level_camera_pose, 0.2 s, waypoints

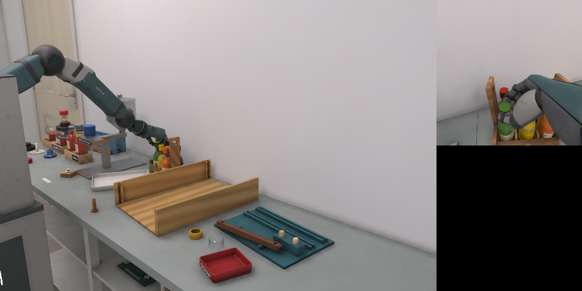R -270 416 1573, -9 74 66, 99 0 13, 18, tips 15 29 124, 24 62 126, 6 62 125. Base. Camera 555, 0 26 97, 100 0 0
R433604643491574566599500513018t500500500i500500500m500500500 B500500500

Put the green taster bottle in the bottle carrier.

Rt500498500i500501500m500501500
